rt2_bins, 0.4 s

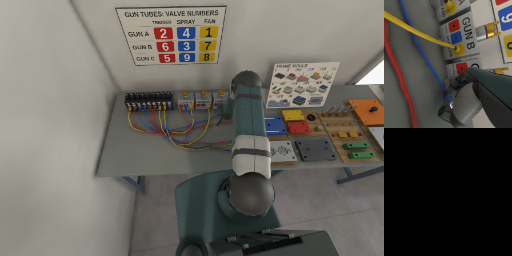R 638 -179 14, 13 -46 -88, 96 28 0, 3, tips 18 33 106, 19 58 108, 7 45 63. Base. Head -10 59. Camera 7 161 948, 51 -9 -86, -17 -98 0

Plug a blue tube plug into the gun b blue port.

0 107 142 172 112 154 158 255 128 130 127 128 125 126 128 128 127 128 128 128 128 128
